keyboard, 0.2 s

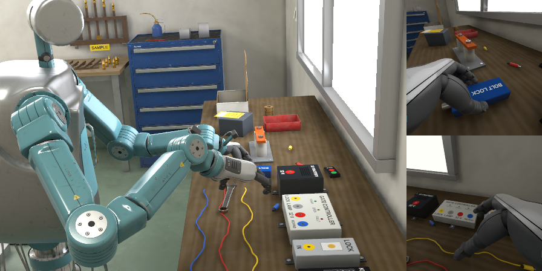R 65 536 1167, 11 79 61, 99 0 -17, 92, tips 15 -7 125, 21 100 126, 4 101 125. L 113 681 1635, 61 79 -9, -14 0 -99, 48, tips 15 -16 124, 21 -78 126, 4 -80 126. Base. Camera 713, -2 32 95, 100 6 0

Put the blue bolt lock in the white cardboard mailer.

R> x1 L> d4 f5 s1 x15 thumb 1 -5 -2 index 0 1 -1 middle 0 2 -1
